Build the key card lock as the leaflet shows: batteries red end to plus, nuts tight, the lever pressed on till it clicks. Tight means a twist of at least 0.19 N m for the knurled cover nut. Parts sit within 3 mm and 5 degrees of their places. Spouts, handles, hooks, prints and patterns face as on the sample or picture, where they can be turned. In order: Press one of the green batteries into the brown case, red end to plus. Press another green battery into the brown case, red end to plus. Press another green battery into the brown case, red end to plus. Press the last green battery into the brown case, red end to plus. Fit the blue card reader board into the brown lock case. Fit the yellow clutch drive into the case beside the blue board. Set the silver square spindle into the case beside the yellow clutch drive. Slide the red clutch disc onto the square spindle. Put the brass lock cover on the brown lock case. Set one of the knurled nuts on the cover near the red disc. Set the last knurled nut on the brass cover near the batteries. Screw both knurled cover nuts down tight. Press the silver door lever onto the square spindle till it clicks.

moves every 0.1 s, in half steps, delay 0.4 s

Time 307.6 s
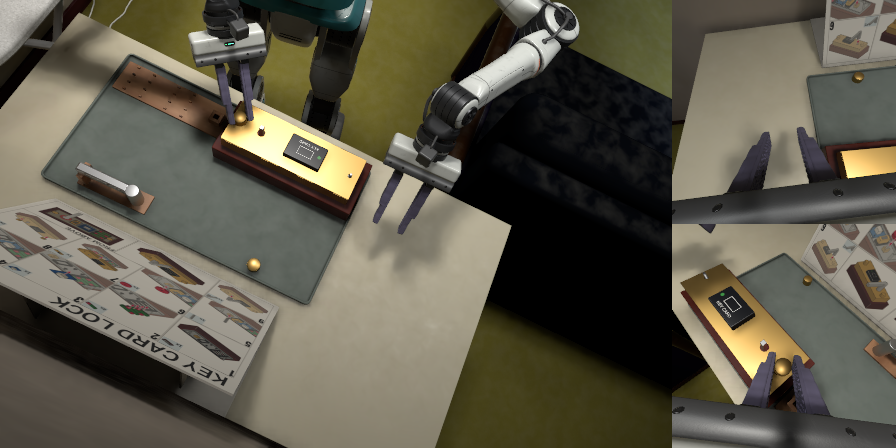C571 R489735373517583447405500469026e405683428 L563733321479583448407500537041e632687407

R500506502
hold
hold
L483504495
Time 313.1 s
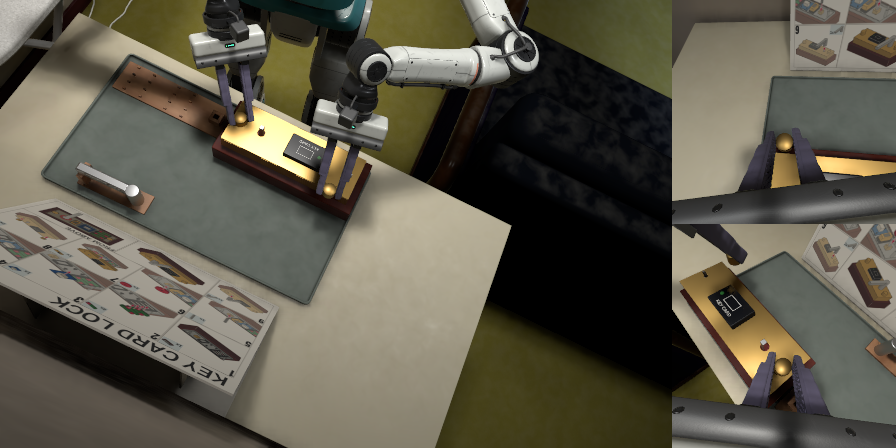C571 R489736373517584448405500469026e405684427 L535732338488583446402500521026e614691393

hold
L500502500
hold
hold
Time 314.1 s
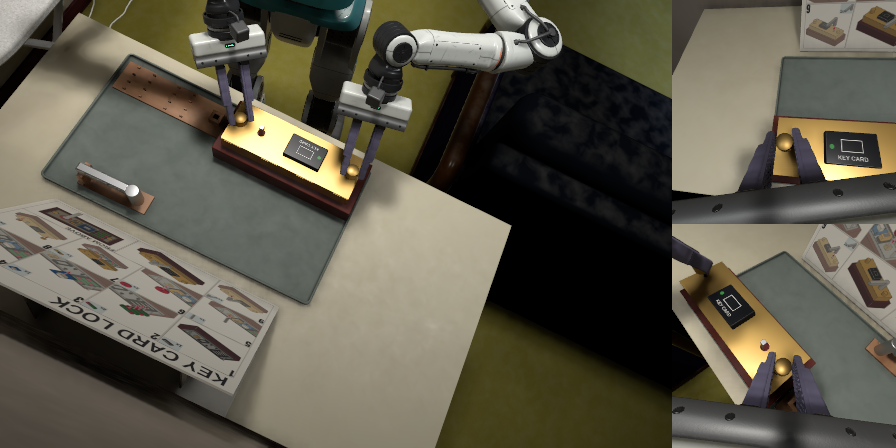C571 R489736373517584448405500469026e405684427 L545734348489584447402500521026e625691401

L500510500
L500508500
hold
L500508502
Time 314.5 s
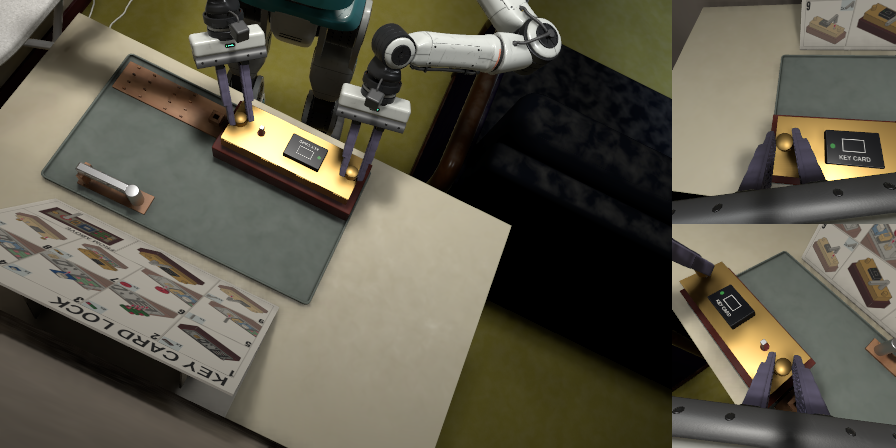C571 R489736373517584448405500469026e405684427 L545736348489584447402500521026e625692401

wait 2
R500500500500500500500 L500500500
hold
L500500500500500500500
hold
R500500500500500500510 L500500500500500500510
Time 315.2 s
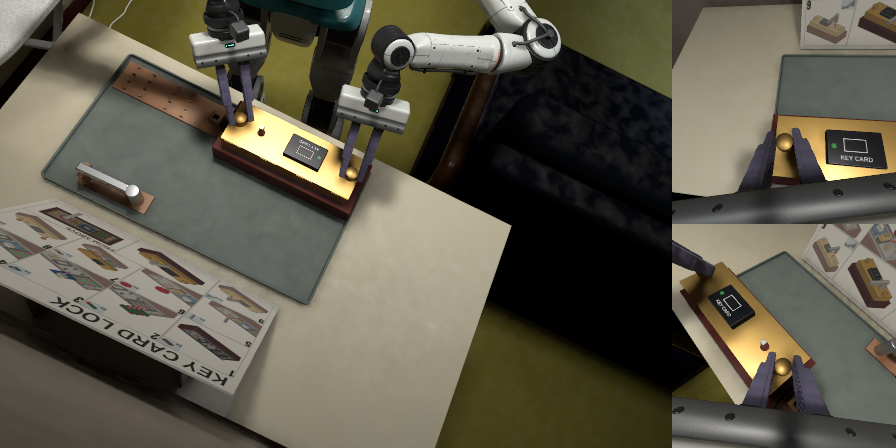C571 R489736373517583448405500469026e405684427 L545737347489583446402500521026e625692401

R500500500500500500506 L500500500500500500506
hold
hold
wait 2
R498504500508500502500 L500504500508500500500
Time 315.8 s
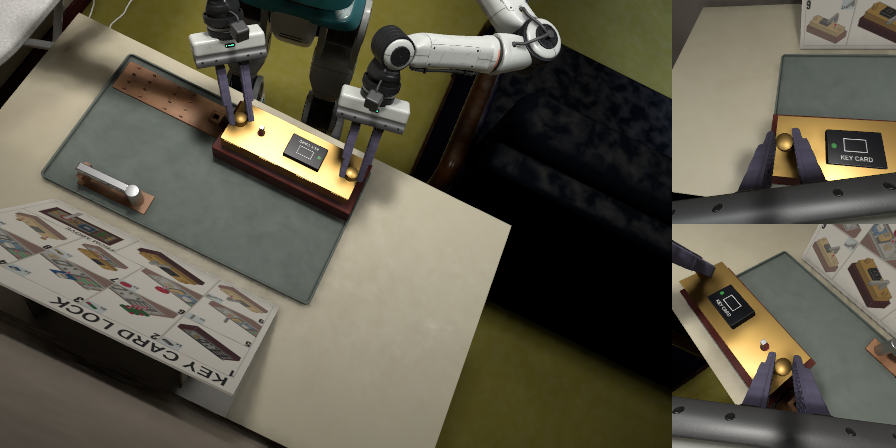C571 R489736373517583448405500469026e405684427 L545737347489583446402500521026e625692401

R498510502529500510500 L500508502527500495500
R497512504544500515500 L501508504543500490500
R499510506548500516500 L501506504549500489500
R498508508548500516500 L501504506549500489500
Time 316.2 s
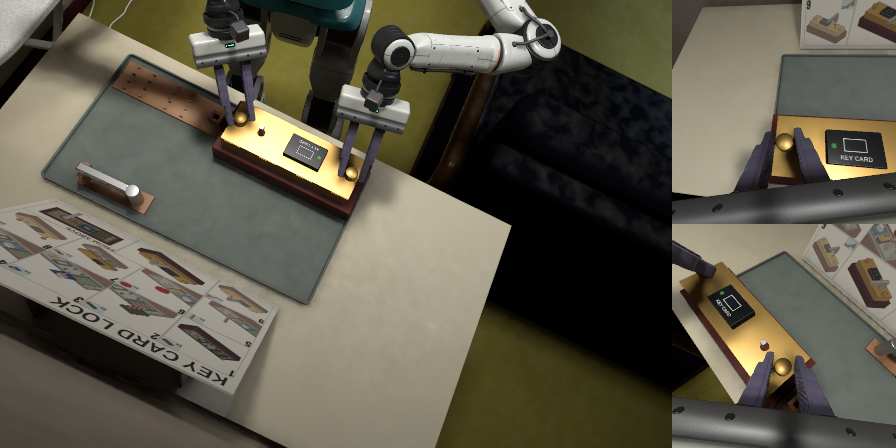C571 R489736373517583448405500469032e405684427 L545737347489583446402500521032e625692401

R498506508546500515500 L500502508549500489500
R499506506538484514500 L501502506540484492500e451478470
R498502502519442508500 L499502504521442498500e478478486
R498500502504406503500 L500500500504406501500
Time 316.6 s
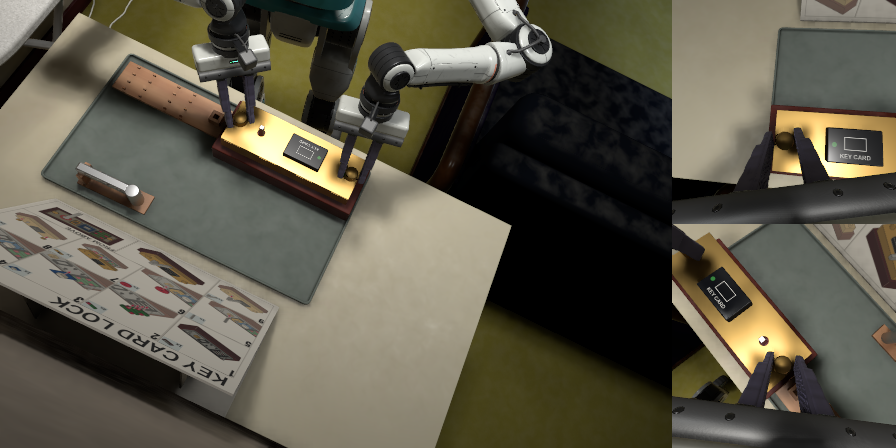C571 R489738374508596473405500469032e414680420 L546738348494596472402500521032e617690395

R500500502500394500500 L502500500500394500500
R500500500500394500500 L502500500500394500500
R500500498498394500500 L500502500500394500500
R500500500498392500500 L500500500500394500500
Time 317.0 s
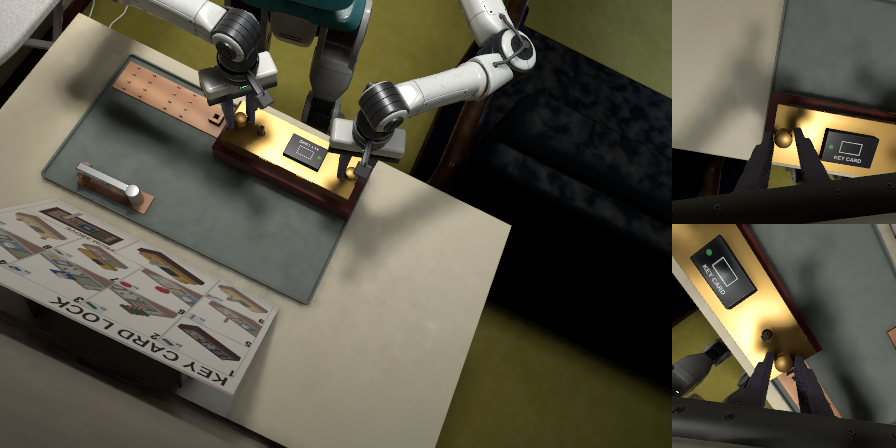C571 R488739375500600500413500451032e424678414 L545739349500600500400500501032e608686389

R500500500500392500500 L500500500500394500500
R500502500500394500500 L498500500500392500500
R500502500500394500500 L498500500500392500500
R500500500500394500500 L500500500500410500500
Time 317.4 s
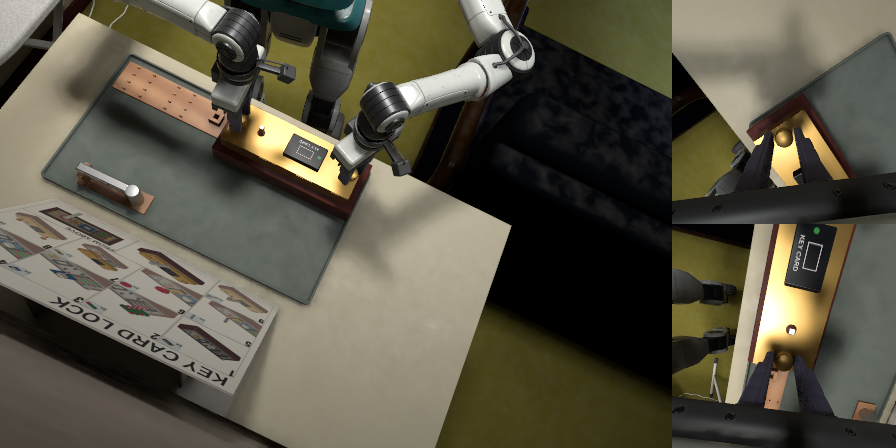C571 R488739375500600500476500403032e424677414 L546739350500600500431500428032e608688389

R500500500500394500500 L502500500500452500500
R500500500500392500500
R500500500500392500500
R500500500500394500500
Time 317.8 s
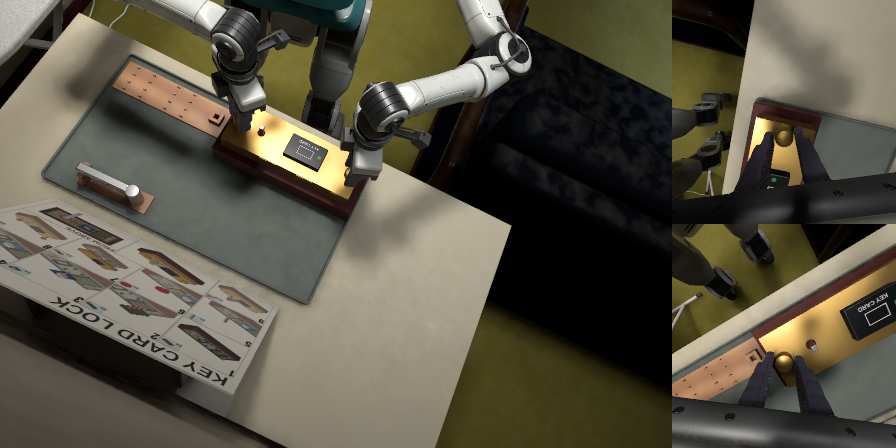C571 R488739375500600500555500416032e424677414 L545739350500600500506500400032e607689389

R500500500500394500500
R500500500500394500500
R500500500500394500500
R500500500500410500489 L500500500500500500489
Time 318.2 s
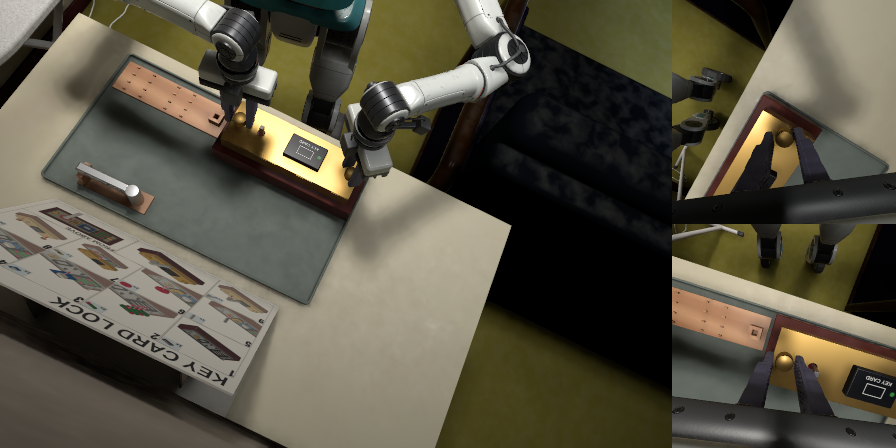C571 R488739375500600500599500483032e424677414 L546739350500600500527500404032e607690389

R500500500500452500500
R500500500500486500500
hold
hold
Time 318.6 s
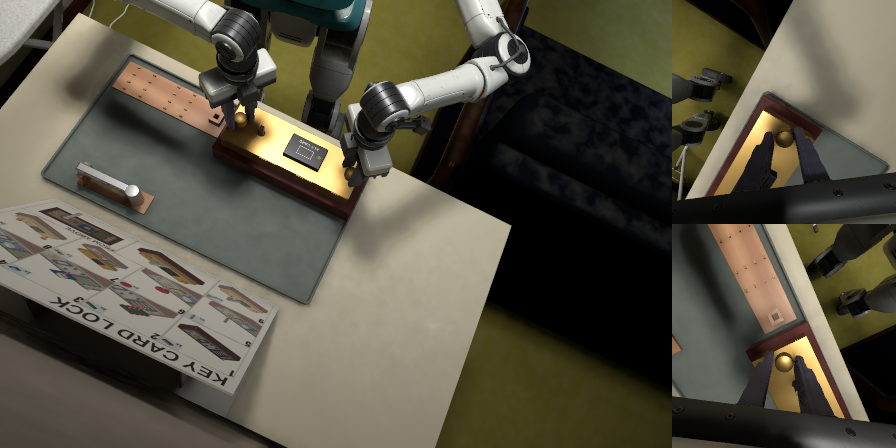C571 R488739375500600500580500560032e424677414 L546739350500600500526500404032e607690389

hold
R500500500500520500500 L500500500500518500492
R500500500500564500492 L500500500500564500500
R500500500500602500500 L500500500500602500500
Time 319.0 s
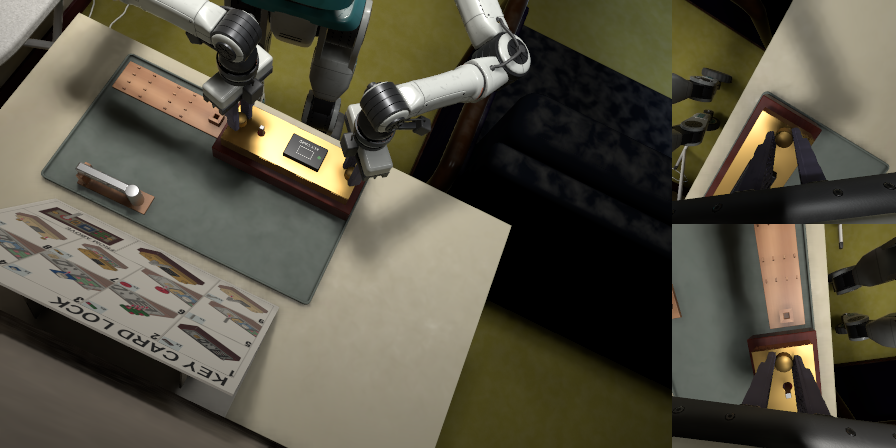C571 R488739375500600501565499576027e424676414 L546739349500600500526500404026e607690389

R500500500500614500500 L500500500500614500500
R498500500500616502500 L500500500500616500500
R498500500500616500500 L500500500500616500500
R498500500500616500500 L500500500498616500500
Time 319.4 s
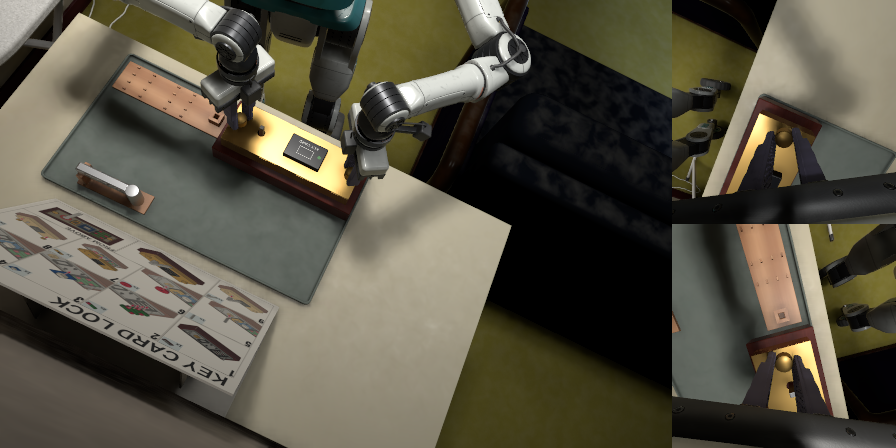C571 R488739375500600501580500559026e424677414 L546739349500600500504500400026e607689389

R498500500502618502500 L500500500498618500500
R498500500502618500500 L500500500498618500500
R498500500502616500500 L500500500498616500500
R498500500502616500500 L500500500498616500500
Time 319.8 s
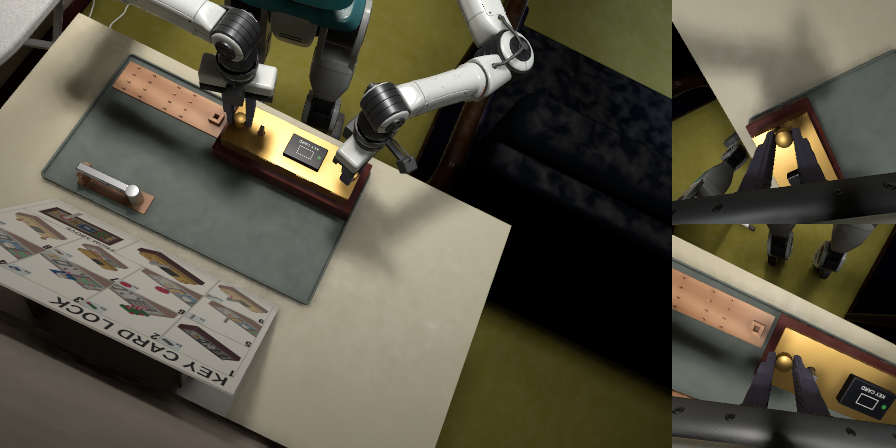C571 R488739375501600500597499476026e424677414 L546739349500600500426500433026e608688389

R498500500502618500500 L500500500498616500500
R498500500502618500500 L500500500498616500500
R498500502502616500500 L500500500498618500500
R498500502502616500500 L500500500498618500500
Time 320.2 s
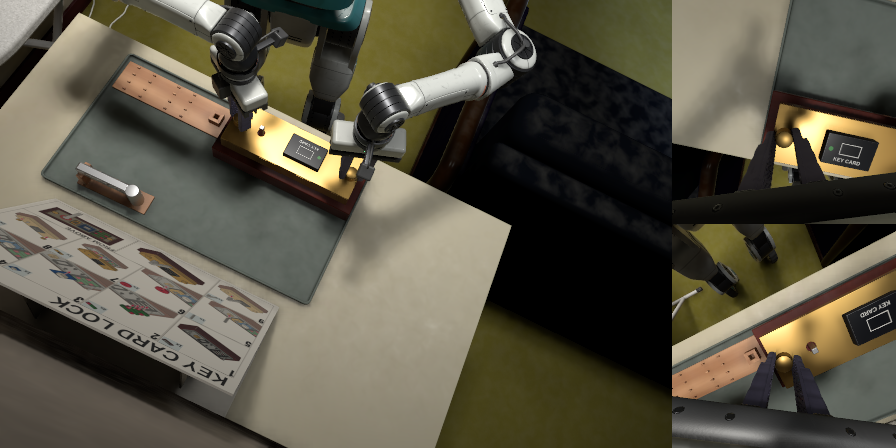C571 R489739375500600500542499409026e424677414 L546739349500600500401500517026e608686389

R498500502502616500500 L500500500500616502500
R498500502502616500500 L500500500500616502500
R498500502502616500500e500498500 L500500500500616502500
R498500502502618498500 L500500500500616502500
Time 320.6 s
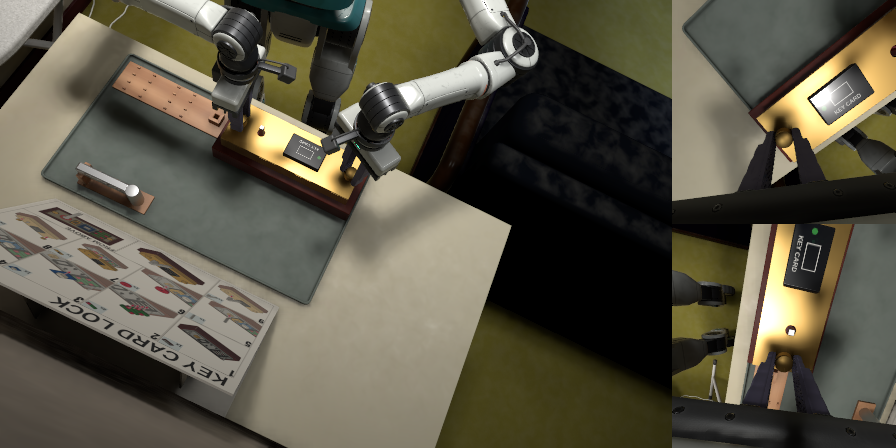C571 R489739375500600499455499411026e424678414 L546739349500600500451500587026e608685389

R498500502502618498500 L498500500500616502500
R498500502500616498500 L498500500500616502500
R500500502500616498500 L500500500500616502500
R500500502500616498500 L500500500500618500500
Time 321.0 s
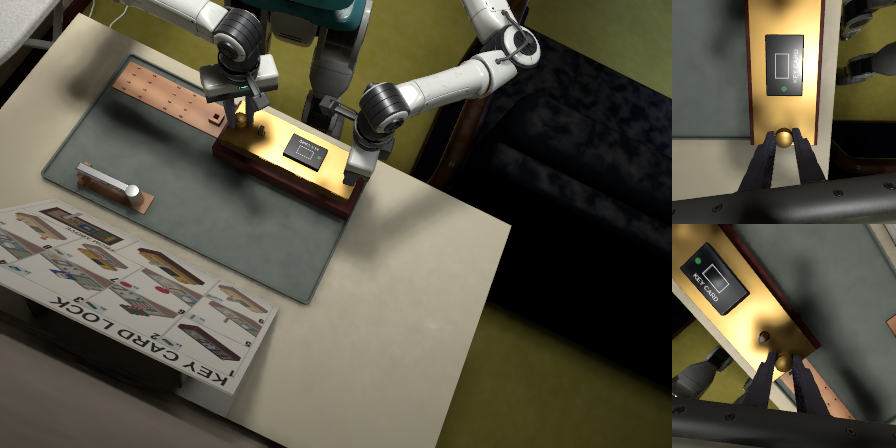C571 R488739375499600500402499479026e425678414 L546739349500600500537500593026e608684389

R500500502500616500500 L500500500500618500500
R500500502500618500500 L498500500500616502500
R500500502500618500500 L498500500500616500500
R500500502500598500500 L498500500500598500500
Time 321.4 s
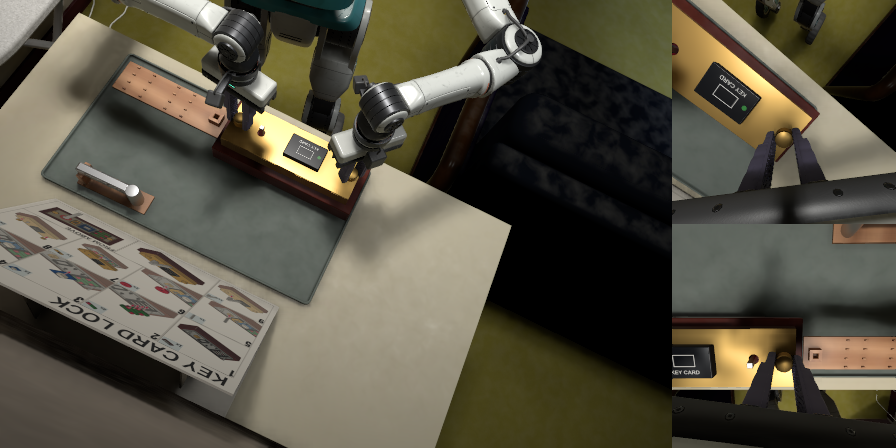C571 R488739375499600500422499563026e425678414 L546739349500600500596500529026e609683389

R500500500500552500500 L498500500500552500500
L500500500500516500500
hold
hold
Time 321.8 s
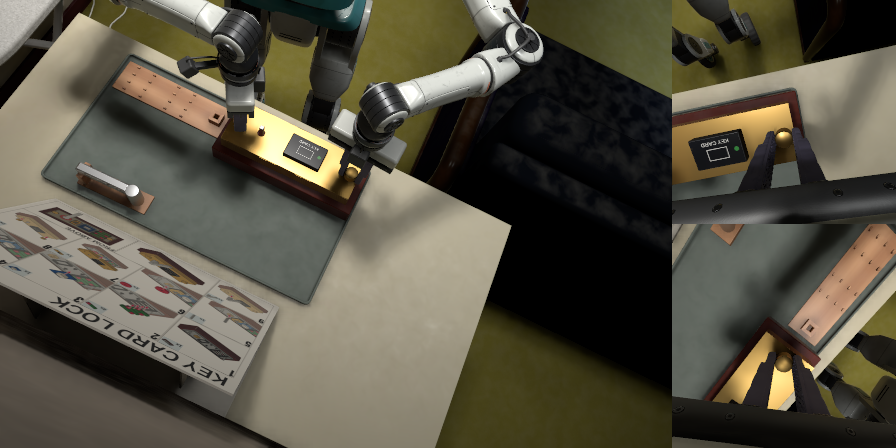C571 R488739375500600500501500600026e425679414 L546739349500600500583500444026e609682389

R500500500500500500510 L498500500500498500510
R500500500500490500506 L498500500500490500506
R500500500500450500500 L498500500500450500500
R500500500500406500500 L498500500500406502500e502496500
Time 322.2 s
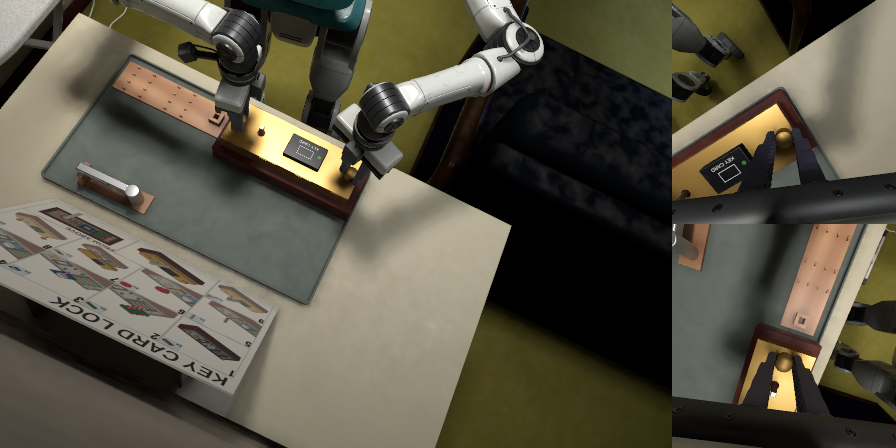C571 R488739375500600501524499597026e425680414 L546739349500600500567500426026e609682389

R500500500500386498500 L500500500500388500500
R500500500500384498500 L502500500502384500500
R498500500498384500500 L500502502502384500500
R500500500498384500500 L500500500500384500500
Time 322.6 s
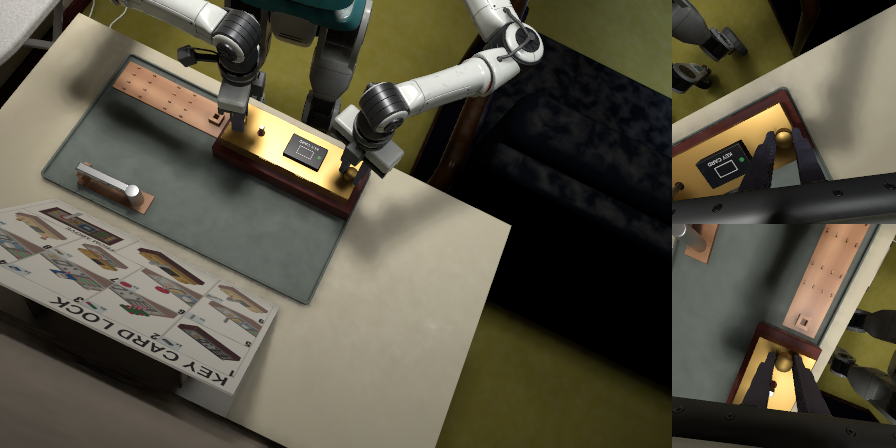C571 R488739375500600501507499600032e425680414 L546739349500600500579500438035e609682389

R500500500500384500500 L500498500500384500500
R500500500500384500500 L502500500500382500500
R500500500500384500500 L502502500500382500500
R500500500500384500500 L500500500500384500500
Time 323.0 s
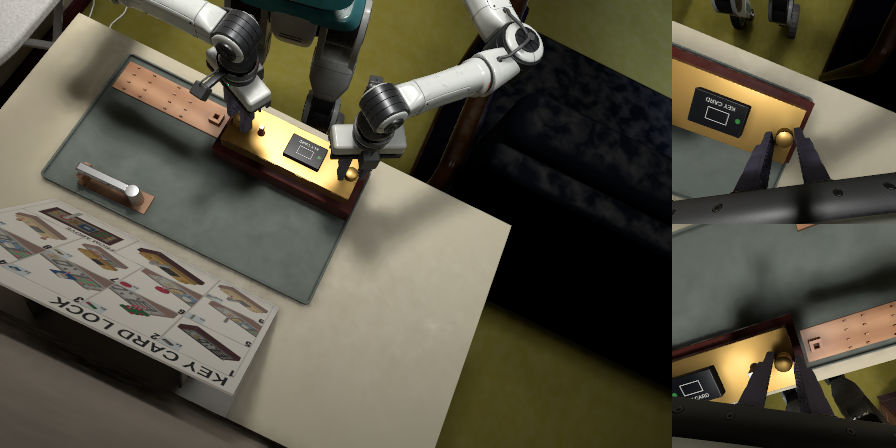C571 R488739375500600500428500569032e424679414 L546739349500600500598500521032e609682389

R500500500500382500500 L500500500500384500500
R500500500500382498500 L500500500500384500500
R500500500500384498500 L500500500500384500500
R500500500500384500500 L500500500500384500500
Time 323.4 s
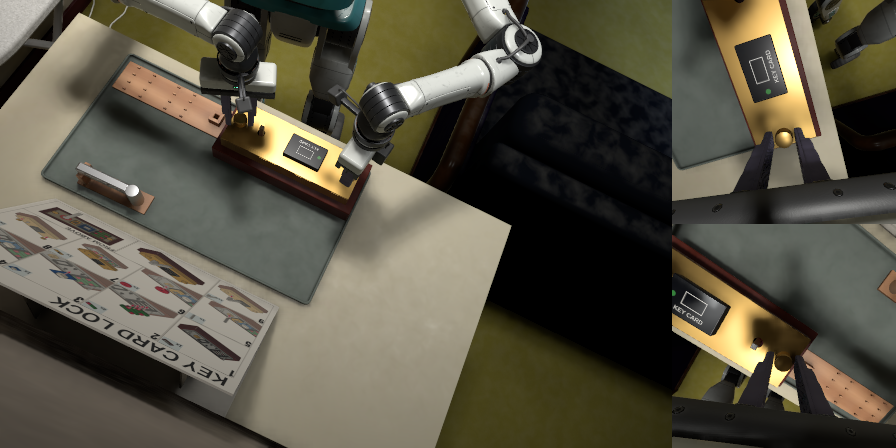C571 R488739375500600500401500488032e424678414 L546739349500600500545500589032e609683389

R500500500500384500500 L500500500500384500500
R500500500500384500500 L500500500500384500500
R500500500500384500500 L500500500500384500500
R500500500500384500500 L500500500500384500500
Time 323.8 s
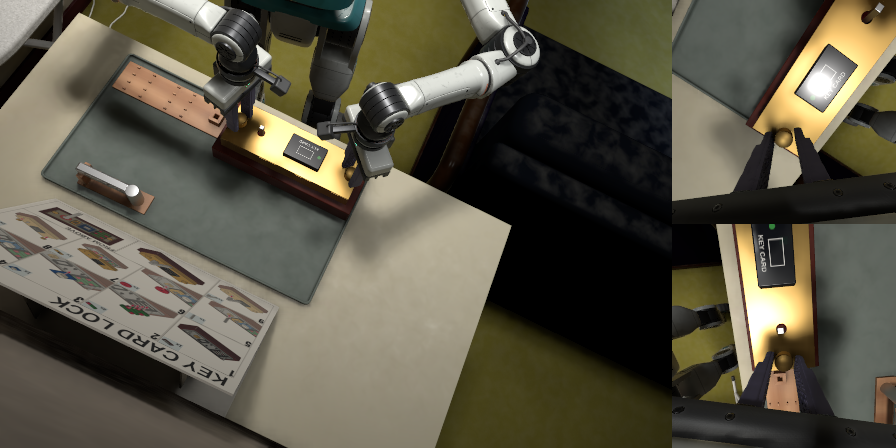C571 R488739375500600500448500415032e424678414 L546739349500600500459500591032e608685389

R500500500500384500500 L500500500500384500500
R500500500500384500500 L500500500500384500500
R500500500500384500500 L500500500500384500500
R500500500500382500500 L500500500500384500500e500500500
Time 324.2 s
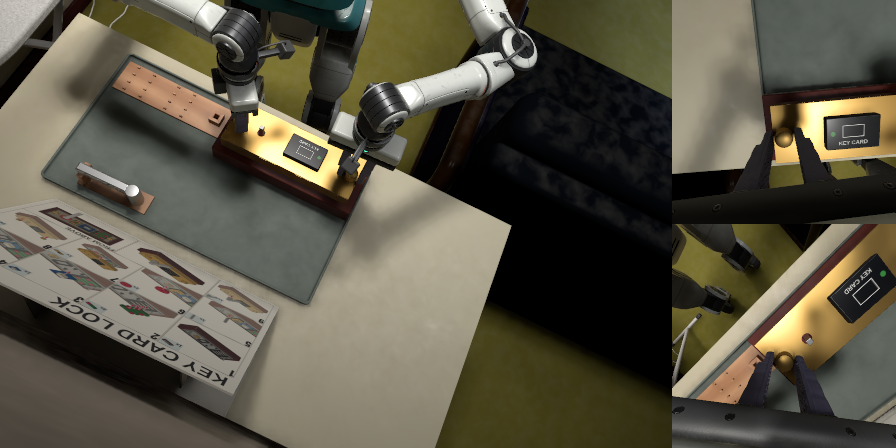C571 R488739375500600500534500406032e424677414 L546739349500600500403500525032e608686389

R500500500500382500500 L498500500500384500500
R500500500500384500500 L500500500500382500500
R500500500500384500500 L500502500500382500500
R500500500500392500489 L500500500502392500489
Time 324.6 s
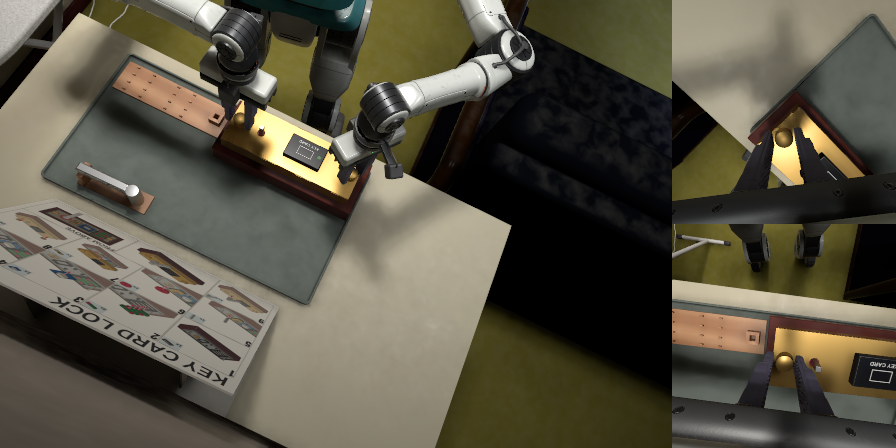C571 R488739375500600500594500467032e424677414 L546739349500600500420500441032e608688389

R500500500500434500500 L500500500502434500500
R500500500500484500500 L500500500500484500500
R500500500500546500500 L500500500500546500500
R500500500500594500500 L500500500500594500500
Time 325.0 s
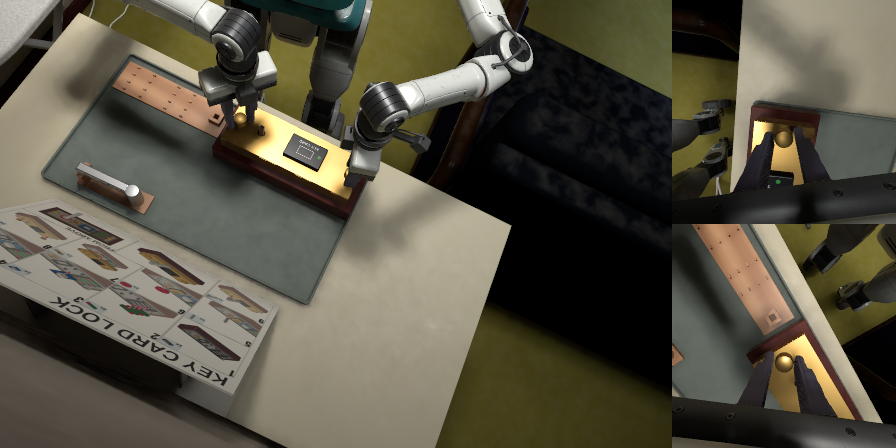C571 R488739375500600500585500553032e424677414 L546739349500600499497499400032e607689389

R500500500500612500500 L500500500498614500500
R500500500502616500492 L500500500498616500492
R498500500502618500500 L500500500500616500500
R498500500500618500500 L500500500498616500500
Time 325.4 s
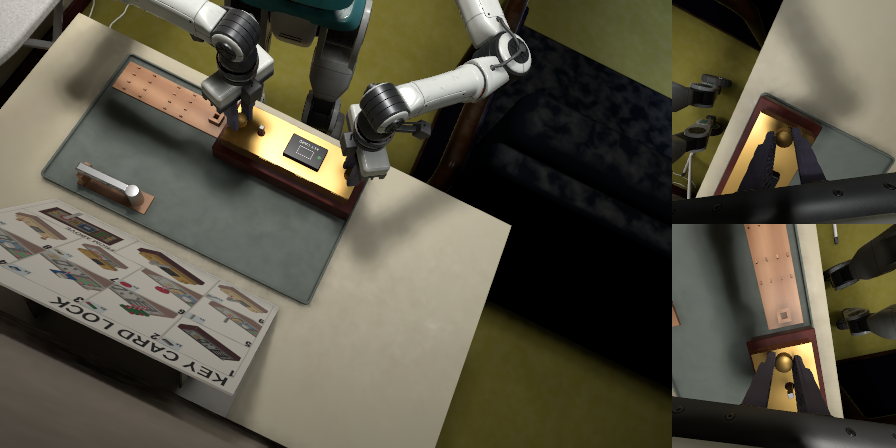C571 R488739375500600500577500564027e424677414 L546739349500600500510500401026e607689389

R498500500500616500500 L500500500498618500500
R498500500502616500500 L500500500500618500500
R498500500502618500500 L500500500500616500500
R498500500500618500500 L500500500500616500500
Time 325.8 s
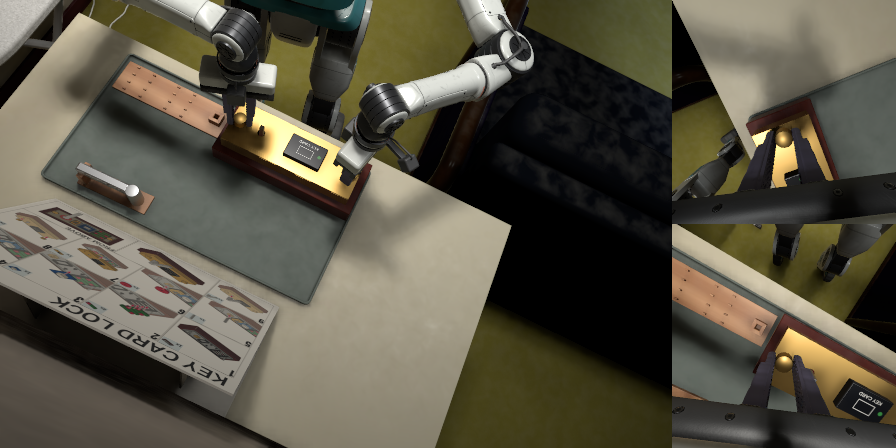C571 R488739375500600500598500482027e424677414 L546739349500600500430500429026e607687389

R498500500502616500500 L500500500500616502500
R496500499502616500500e502494498 L498500500500616502500
R496500501500616500500 L498500500500616500500
R496500501500616500500 L498500500500618500500
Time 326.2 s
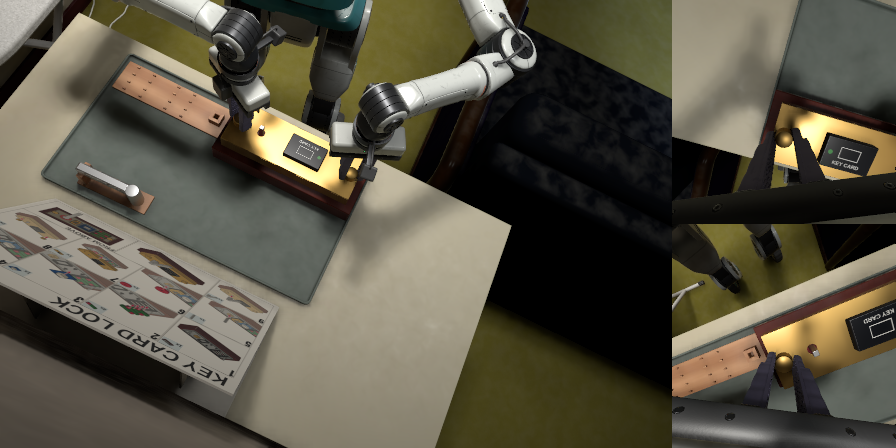C571 R489739375500600500548500412027e424678414 L546739349500600500401500510026e608686389

R498500502502618500500 L498500500500618502500
R498500502500618500500 L498500500500616502500
R498500502500616500500 L498500500500616500500
R498500502502616500500 L498500500500616500500
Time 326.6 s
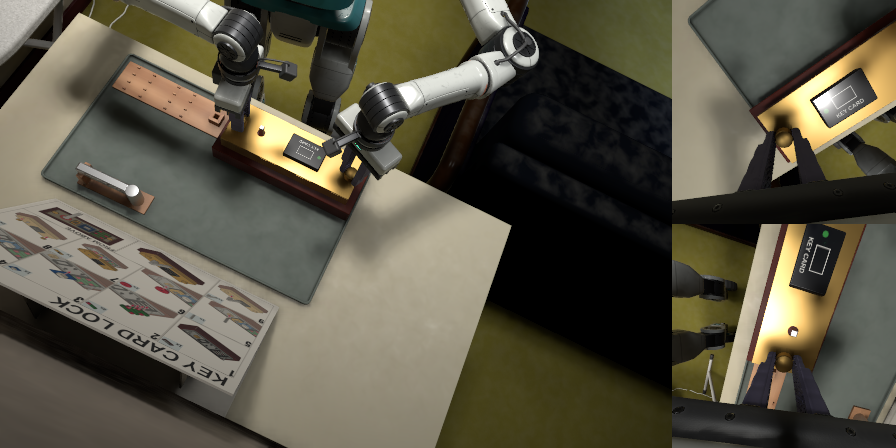C571 R489739375500600499462499408027e424677414 L546739349500600500445500584026e608685389

R498500502500616500500 L498500500500616502500
R498500502500616500500 L498500502500616500500
R500500502500618500500 L498500502500618500500
R500500502500618500500 L498500502500618500500
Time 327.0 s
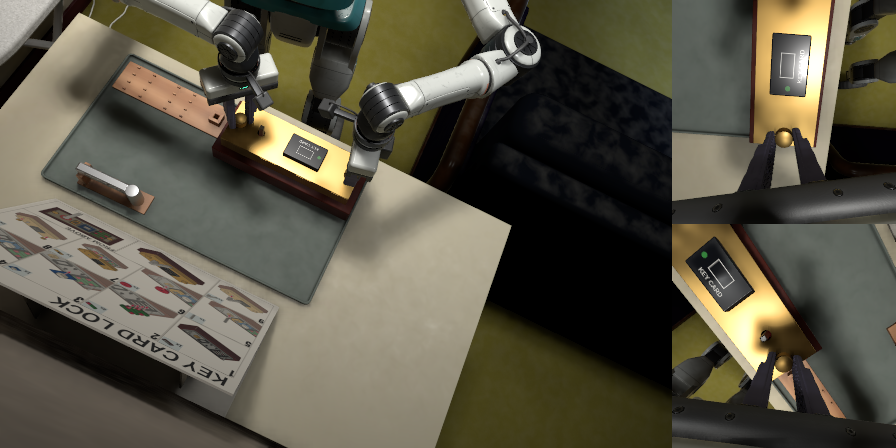C571 R488739375500600500404500472027e425678414 L546739349500600500531500595026e608684389

R500500502500616500500 L498500502500616500500
R500500502500616500500 L500500502500616500500
R500500502500616500500 L500500502500618500500
R500500502500608500500 L500500502500610500500
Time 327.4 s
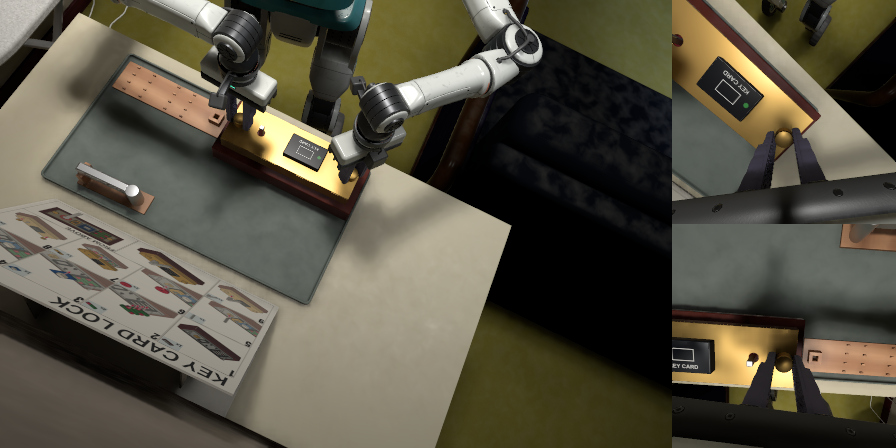C571 R488739375499600500418500558027e425678414 L546739349500600500594500535026e609683389

R500500500500568500500 L500500502500566500500
L500500502500522500500
hold
R500500500500500500500
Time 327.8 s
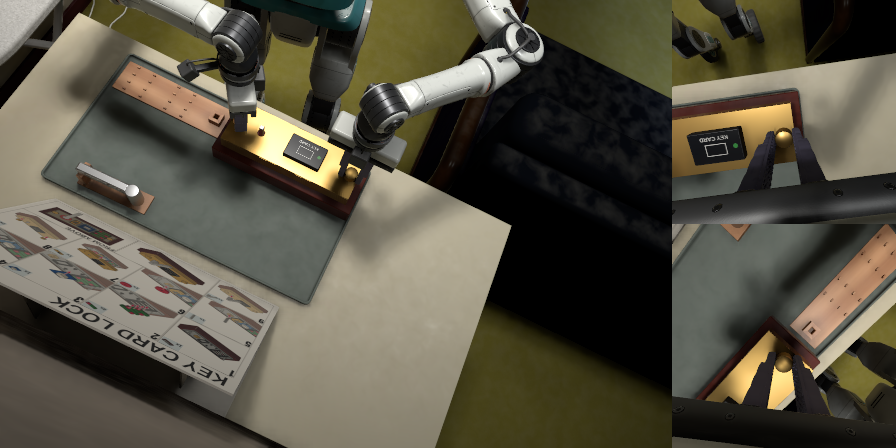C571 R488739375500600500494500600027e425679414 L546739349500600500586500449026e609682389

hold
R500500500500500500510 L500500500500500500510
R500500500500500500506 L500500500500500500506
R500500500500490500500 L500500500500490500500
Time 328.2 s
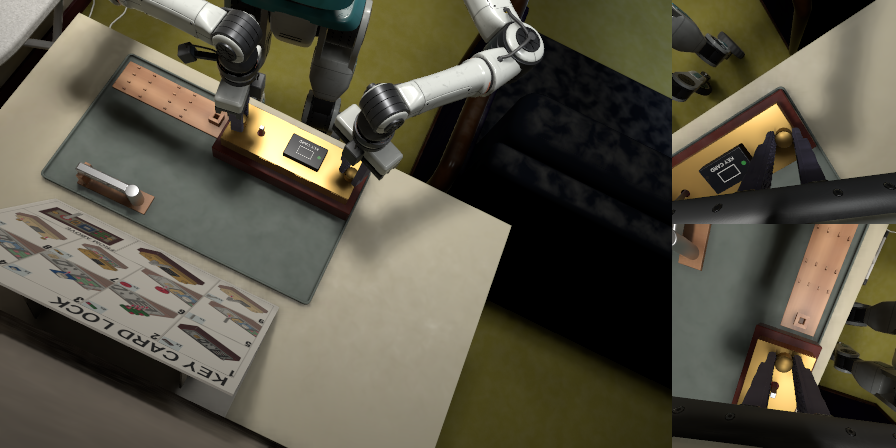C571 R488739375500600500523500597027e425680414 L546739349500600500567500426026e609682389

R500500500500450500500 L500500502500448500500
R500500500500406500500 L500500502500406500500
R500500500500388500500 L500500500500388500500
R500500500500384500500 L500500498500384500500e500500500
R500500500500384500500 L500500498500382500500
R500500500500384498500 L500500500500384500500
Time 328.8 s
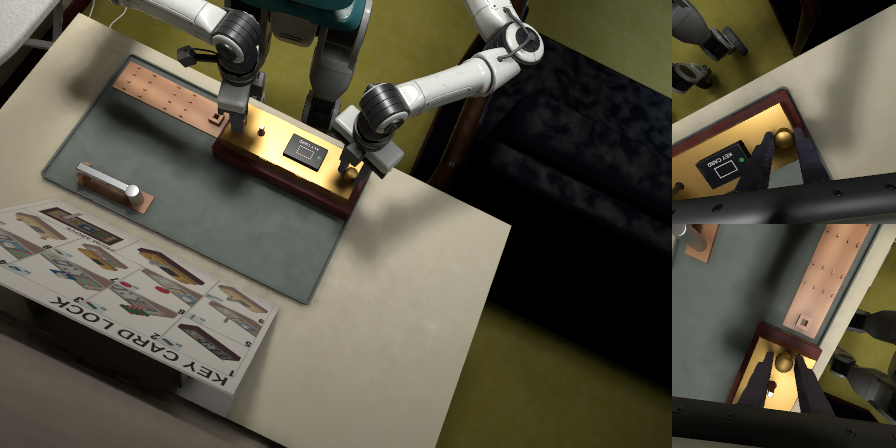C571 R488739375500600500507500600033e425680414 L546739350500600500579500438032e609682389

R500500500500384498500 L500500500500384500500
R500500500500384500500 L500500500500384500500
R500500500500382500500 L500500500500384502500
R500500500500382500500 L500500500500384502500
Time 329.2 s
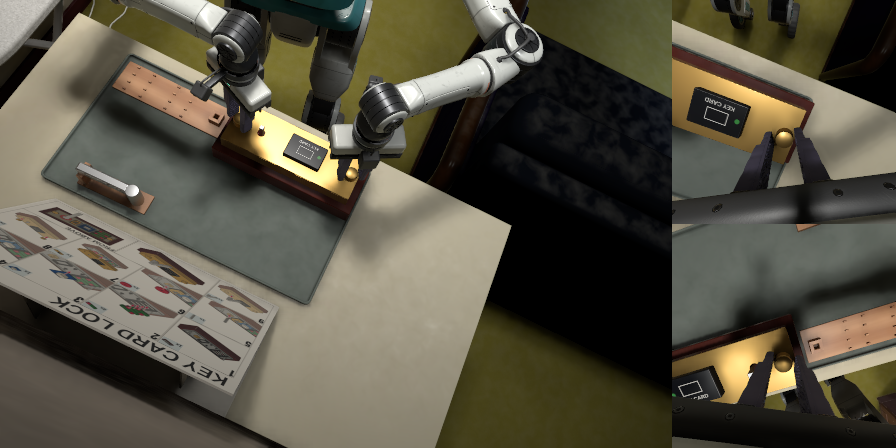C571 R488739375499600500428499569033e425679414 L546739349500600500598500521032e609682389

R500500500498384500500 L500500500500382500500
R500500500500384498500 L500500500500382500500
R500500500500384500500 L500500500500384500500
R500500500500384500500 L502500500500384500500e500500500
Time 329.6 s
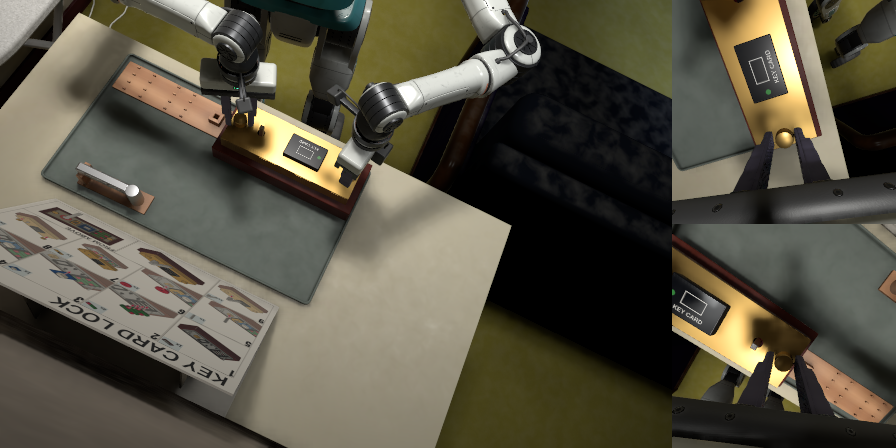C571 R488739375500600501401500487033e425678414 L545739349500600500545500589032e609684389

R500500500500384500500 L500500500500384500500
R500500500500384500500 L500500500500384502500
R500500500500384500500 L500500500500384502500
R500500500500384498500 L502500500500384500500
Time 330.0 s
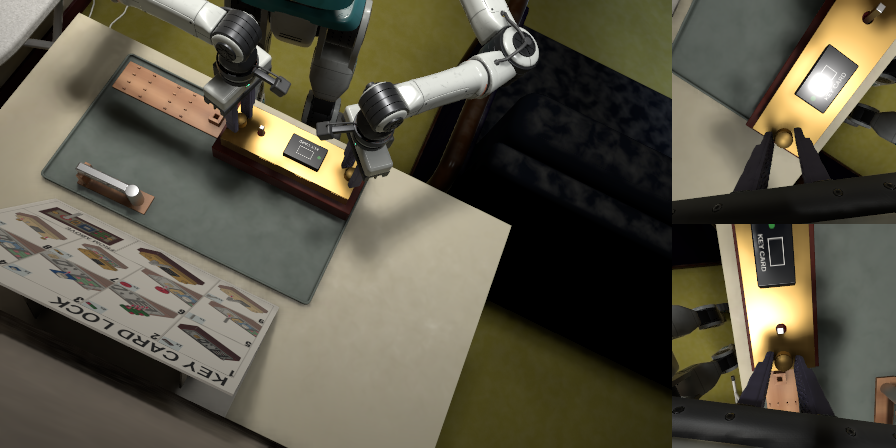C571 R488739375500600500448500415033e424678414 L545739349500600500459500591032e608685389

R500500500500384498500 L500500500500384500500
R500500500500384500500 L498500500500384500500
R500500500500382500500 L500500500502384500500
R500500500500382500500 L500500500502384500500
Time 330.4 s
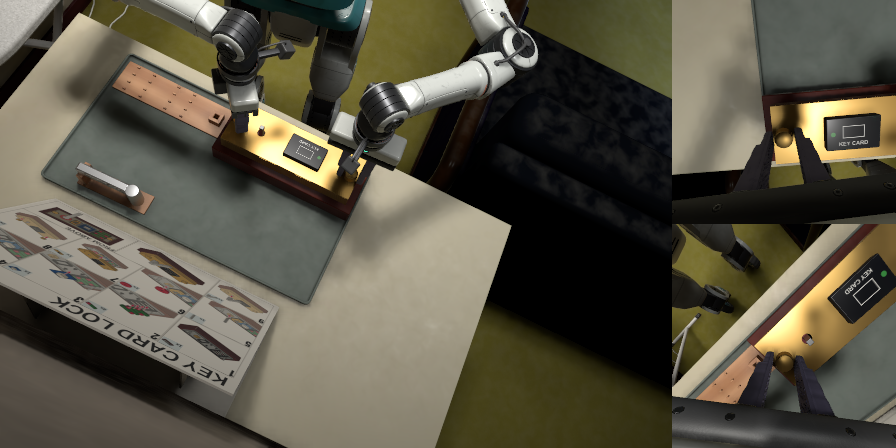C571 R488739375500600500534500406033e424677414 L546739349500600499403500525032e608686389

R500500500500384500500 L500500500500384500500
R500500500500384500500 L500500500500384500500
R500500500500384500500 L500500502500384500500
R500500500498392500488 L500500500500392500488
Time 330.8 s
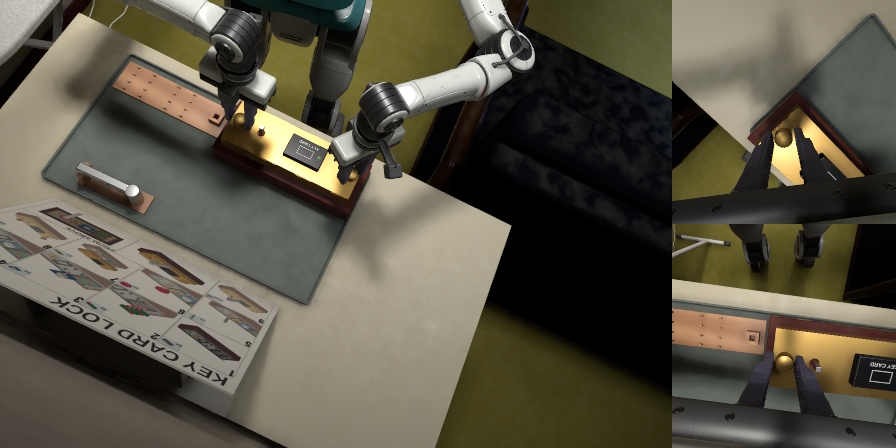C571 R488739375501600500595500468033e424677414 L546739349500600500420500440032e608688389

R500500500498432500500 L500500500500432500500
R500500500500484500500 L500500500502484500500
R500500500500546500500 L500500500500546500500
R500500500500594500500 L500500500500594500500
